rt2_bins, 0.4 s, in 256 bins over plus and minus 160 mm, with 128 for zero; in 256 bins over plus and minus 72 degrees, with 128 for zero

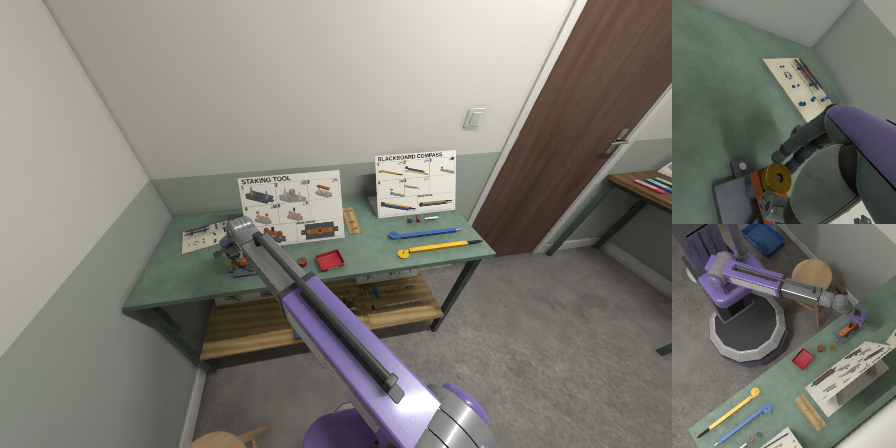R 676 433 873, 0 0 -100, 76 65 0, 27, tips 15 27 122, 24 69 123, 6 67 123, -9 31 79, -18 32 70. Base. Head -10 41. Camera 39 158 1544, 74 -13 -66, -17 -98 0

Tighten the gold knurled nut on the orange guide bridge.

0 128 128 128 128 128 128 238 130 149 119 127 116 125 127 117 123 128 127 126 129 127 125 128 128 128 128 128
